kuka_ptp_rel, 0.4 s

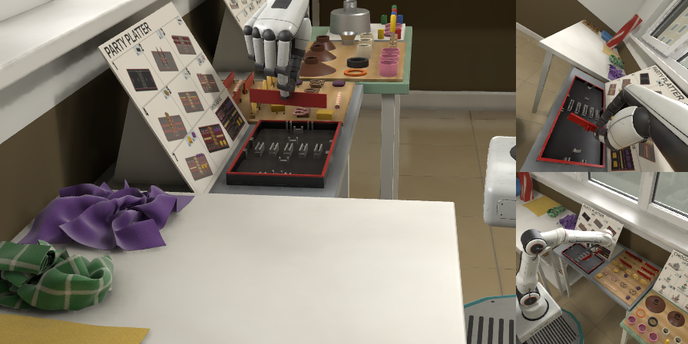R joints 12 14 101 19 84 -132, 571 49 838, 2 6 -100, 19 98 6, 0, tips 21 57 176, 23 77 178, 9 63 89, -14 60 80, -31 60 72. Torso joints 307. Base. Camera 168 1582 1266, 27 -89 -35, -96 -28 -4

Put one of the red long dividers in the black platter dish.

PTP_REL {A1 -5.54, A2 2.21, A3 2.44, A4 0.46, A5 -0.88, A6 -6.39}
